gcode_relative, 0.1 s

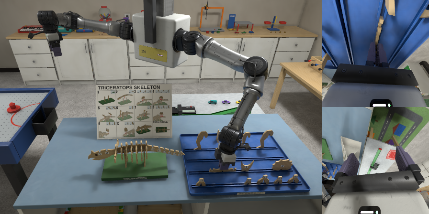R 463 -388 420, 0 0 -100, -40 -91 0, 94. L 379 607 48, 0 0 -100, 80 60 0, 5. Base. Camera 1126 765 813, -70 -47 -53, -56 83 0

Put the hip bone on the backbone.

T2 G91 G1 X-0.2 Y-0.2 Z9.0 A0.0 B0.0 C0.0 S0.0
